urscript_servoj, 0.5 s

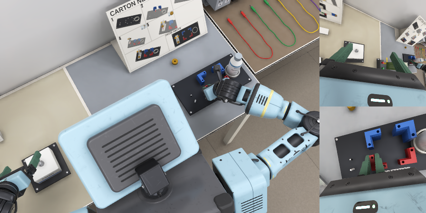R joints 91 82 -68 125 -119 59 39, 500 -374 41, 52 9 -85, 17 -99 0, 14. L joints 32 70 52 144 -85 92 54, 377 360 288, 73 -25 -64, -1 -93 36, 110. Torso joints 323. Base. Camera 2 38 1331, 35 -14 -93, -36 -93 0
servoj([1.5836, 1.4277, -1.1905, 2.1809, -2.0779, 1.0248, 0.6872]) # right
rq_move(223) # right
servoj([0.5533, 1.2256, 0.9093, 2.5063, -1.4916, 1.6006, 0.9415]) # left
rq_move(0) # left
set_torso([0.323])
set_base([0.000, 0.000, 0.0000])

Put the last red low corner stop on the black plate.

servoj([1.5514, 1.4191, -1.2058, 2.1681, -2.1181, 0.9924, 0.7017]) # right
rq_move(255) # right
servoj([0.5530, 1.2276, 0.9071, 2.5059, -1.4926, 1.5984, 0.9423]) # left
